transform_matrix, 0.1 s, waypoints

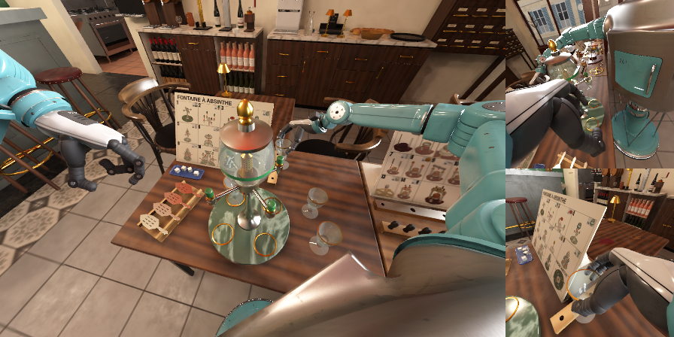R 544 -370 152, 0 60 -80, 98 -15 -11, 53, tips 15 7 125, 24 77 125, 6 75 126. L 420 105 327, -46 13 -88, 26 97 1, 34, tips 15 -13 111, 16 -81 111, 6 -43 74. Base. Camera 149 -36 575, 60 -30 -74, -45 -89 0
right matrix: 0.187 0.982 0.002 0.544 0.785 -0.150 0.601 -0.370 0.591 -0.111 -0.799 0.152; gripper: 0.053; thumb: 0.015 0.007 0.125; index: 0.024 0.077 0.125; middle: 0.006 0.075 0.126
left matrix: -0.850 0.256 -0.461 0.420 0.222 0.967 0.127 0.105 0.478 0.006 -0.878 0.327; gripper: 0.034; thumb: 0.015 -0.013 0.111; index: 0.016 -0.081 0.111; middle: 0.006 -0.043 0.074
base: 0.000 0.000 0.000

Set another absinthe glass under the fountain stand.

right matrix: -0.019 0.995 -0.098 0.483 0.784 0.076 0.616 -0.317 0.620 -0.065 -0.781 0.148; gripper: 0.040; thumb: 0.016 0.019 0.124; index: 0.023 0.073 0.125; middle: 0.006 0.069 0.124
left matrix: -0.851 0.255 -0.460 0.420 0.225 0.967 0.119 0.105 0.475 -0.002 -0.880 0.328; index: 0.016 -0.081 0.112
base: 0.000 0.001 0.000
